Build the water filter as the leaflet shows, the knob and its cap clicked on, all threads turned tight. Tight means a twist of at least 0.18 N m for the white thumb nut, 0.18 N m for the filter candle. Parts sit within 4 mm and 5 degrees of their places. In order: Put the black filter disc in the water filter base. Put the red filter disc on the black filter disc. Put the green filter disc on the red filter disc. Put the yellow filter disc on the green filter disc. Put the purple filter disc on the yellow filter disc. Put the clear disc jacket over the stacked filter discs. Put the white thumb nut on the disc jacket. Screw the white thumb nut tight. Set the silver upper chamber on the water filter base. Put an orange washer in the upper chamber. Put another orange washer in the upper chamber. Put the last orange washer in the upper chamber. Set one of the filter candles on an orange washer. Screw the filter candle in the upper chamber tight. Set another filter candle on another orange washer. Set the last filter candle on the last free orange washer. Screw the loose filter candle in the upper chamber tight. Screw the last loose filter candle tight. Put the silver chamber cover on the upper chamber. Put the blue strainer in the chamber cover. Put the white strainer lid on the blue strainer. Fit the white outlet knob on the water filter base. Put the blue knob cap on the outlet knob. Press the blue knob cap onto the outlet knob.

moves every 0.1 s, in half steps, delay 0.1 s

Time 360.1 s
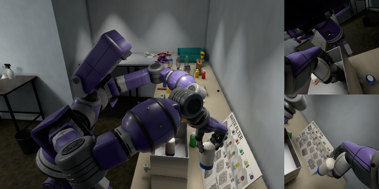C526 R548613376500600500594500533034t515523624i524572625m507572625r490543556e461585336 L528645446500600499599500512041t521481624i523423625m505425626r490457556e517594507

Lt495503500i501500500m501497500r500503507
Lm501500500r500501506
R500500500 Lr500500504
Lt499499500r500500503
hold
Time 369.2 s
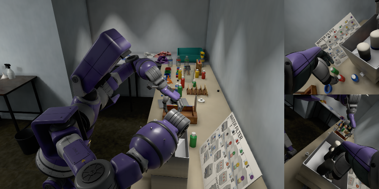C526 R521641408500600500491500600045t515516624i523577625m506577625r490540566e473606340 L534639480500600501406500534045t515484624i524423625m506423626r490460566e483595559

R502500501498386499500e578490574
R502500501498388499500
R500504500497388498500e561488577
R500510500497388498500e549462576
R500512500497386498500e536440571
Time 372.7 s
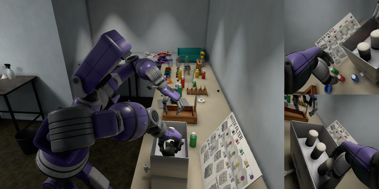C526 R521644408499600500597501525034t515522624i523572625m506572625r490543556e459569344 L534639480500600501406500534045t515484624i524423625m506423626r490460566e483595559

R502500501501602498500e578530535
R502500501500606500500t503526492i499485496m500486495e588530552
R502500501500610500500
R502500501500602500500
R502498501500560500500
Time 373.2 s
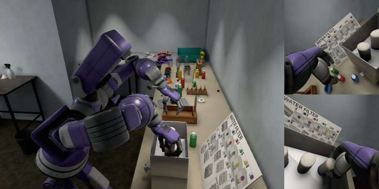C526 R521644409500600500576500435034t514522624i524571625m506572625r490543556e478573359 L534639480500600501406500534045t515484624i524423625m506423626r490460566e483595559

hold
R498498499499504502500
hold
hold
hold
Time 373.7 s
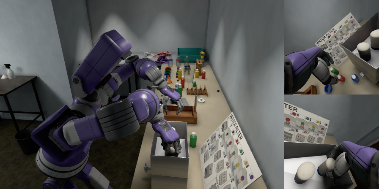C526 R521644409500600500564500423034t515522624i524571625m506572625r490543556e480573361 L534639480500600501406500534045t515484624i524423625m506423626r490460566e483595559

hold
hold
R500496500
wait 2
Rt502518496i498490498m500491497
R500496500501498498500t500505499i499497499m500497499
R500496500500494500500t500499500i500501500m500501500
R498496499500484500500t500499500i500501500m500501500
R498492499500448500500t500499500i500502500m500502500
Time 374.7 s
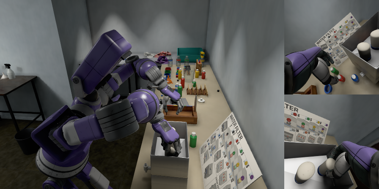C526 R521644409499600500566501425038t515520624i524572625m506573625r490543556e479573359 L534639480500600501406500534045t515484624i524423625m506423626r490460566e483595559

R500490500500412500500t500498500i500502500m500503500e447516426
R498488499500396500500t500496500i500504500m500504500e433528414
R498488499501392498500i500502500m500503500e427542412
R498494499501394498500t500498500m500501500r500499503e432550426
R500498500500400500500r500499505
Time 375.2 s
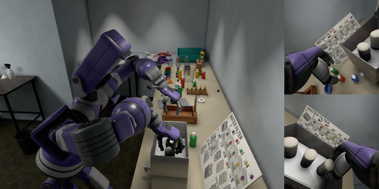C526 R521641408500600500600500498045t515516624i524576625m506577625r490543556e463581339 L534639480500600501406500534045t515484624i524423625m506423626r490460566e483595559

R501500498500404500500t500501500i500501500r500499506
R501500498501410498500r500499506
R501502498503410500500r500499505
R503500500500410500500r500499504e521554495
R502500501500406500500
